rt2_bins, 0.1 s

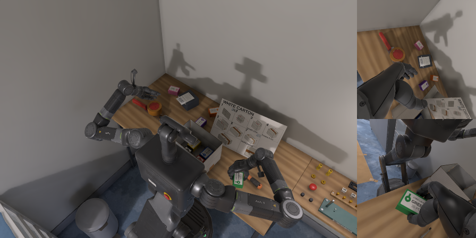R 279 -226 939, -12 -10 -99, -55 83 -1, 50, tips 16 14 124, 21 78 126, 4 78 125, -13 78 121, -27 90 109. L 336 431 1134, 59 -73 -36, -37 -64 68, 76, tips 15 -1 124, 21 -92 125, 4 -92 125, -12 -93 122, -27 -94 107. Base. Camera -384 -428 2273, 45 43 -78, 66 -75 -3

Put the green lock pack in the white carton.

0 128 151 145 129 126 120 163 128 128 128 128 128 128 128 128 128 128 128 128 128 128 128 128 128 128 128 128 128 54 128 128 128 128 128 128 128 128 128 128 128 128 128 128 128 128 128 128
